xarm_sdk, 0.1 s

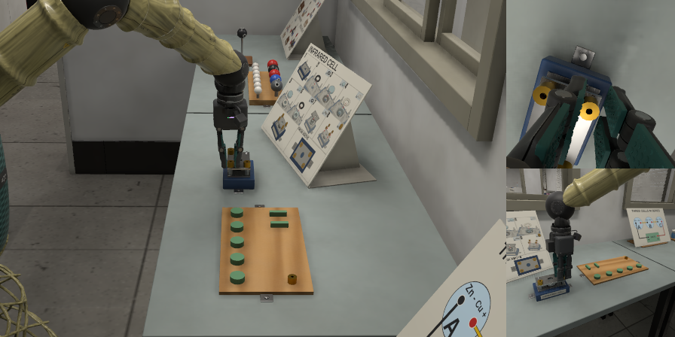R 711 151 80, 1 1 -100, -100 -4 -1, 20. Camera 681 -1275 728, 5 90 -43, 100 -5 2
arm.set_servo_cartesian([710.7, 150.8, 80.0, -179.6, 0.3, -87.9])
arm.set_gripper_position(150)

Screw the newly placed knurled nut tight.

arm.set_servo_cartesian([710.7, 151.5, 80.4, -179.6, 0.4, -87.9])
arm.set_gripper_position(0)
